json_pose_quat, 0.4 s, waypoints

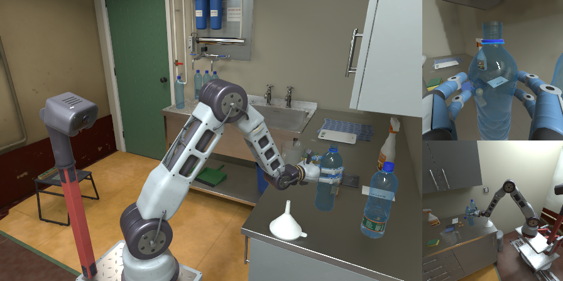R 873 -424 1096, 80 -60 -10, -60 -80 0, 86, tips 18 -53 147, 18 49 147, -18 49 147, -18 -49 147. Base. Camera -224 -475 1638, 82 42 -39, 46 -89 -1
{"arm": {"position": [0.873, -0.424, 1.096], "rotation": [0.213, 0.704, -0.235, 0.635], "gripper": 0.086, "thumb": [0.018, -0.053, 0.147], "index": [0.018, 0.049, 0.147], "middle": [-0.018, 0.049, 0.147], "ring": [-0.018, -0.049, 0.147]}, "base": [0.000, 0.000, 0.000]}

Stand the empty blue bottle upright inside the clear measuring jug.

{"arm": {"position": [0.873, -0.423, 1.096], "gripper": 0.084, "thumb": [0.018, -0.049, 0.147], "index": [0.018, 0.050, 0.146], "middle": [-0.018, 0.049, 0.146], "ring": [-0.018, -0.050, 0.146]}}
